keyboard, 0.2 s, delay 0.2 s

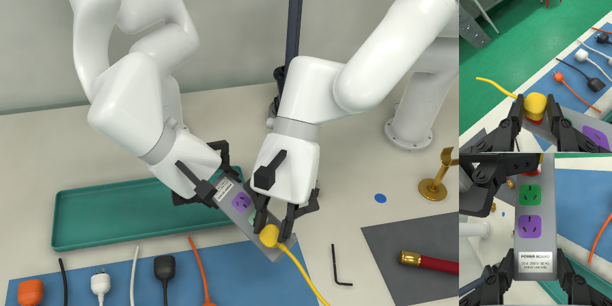R -20 660 510, 66 75 -1, -65 57 -50, 59. L 73 625 405, -23 71 -66, -87 16 47, 36. Camera 848, 0 74 67, 100 0 0

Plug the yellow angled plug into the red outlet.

R> x10 L> a1 f1 w2 k2 e2 l2 x36
